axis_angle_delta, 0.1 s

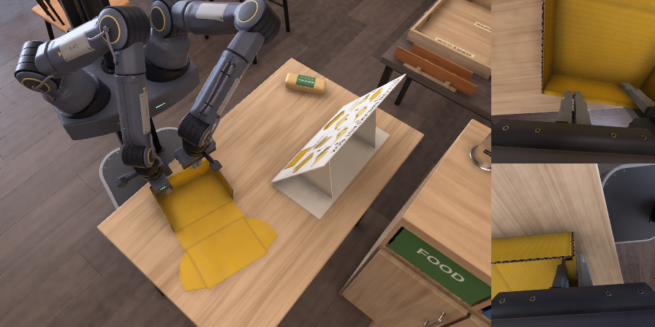R 405 -50 21, 0 17 -99, -100 1 0, 10. L 410 59 77, -20 0 -98, 8 -100 -2, 3. Base. Camera 1025 -156 1086, -45 29 -85, 54 84 0

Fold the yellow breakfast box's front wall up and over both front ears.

right position: -0.1 0.0 -1.1; rotation: -0.07 0.62 -0.78 0.1; gripper: 0.7
left position: -0.1 0.0 -1.5; rotation: -0.80 0.60 0.06 0.2; gripper: 0.7
base: 0.0 0.0 0.0
